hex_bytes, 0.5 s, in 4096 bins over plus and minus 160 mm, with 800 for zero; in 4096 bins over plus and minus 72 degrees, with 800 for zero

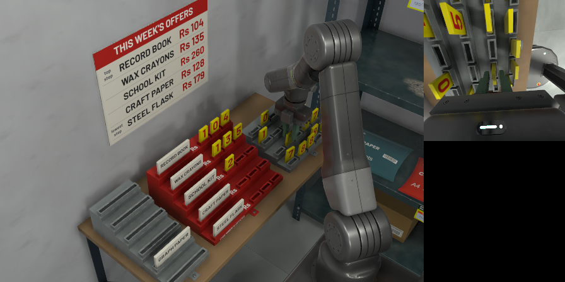R 252 1049 1208, 0 100 0, 76 0 -64, 22. Base. Camera 1129, 0 67 75, 100 0 0

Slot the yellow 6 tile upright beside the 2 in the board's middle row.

8037FC7C0800800800FFF800800800
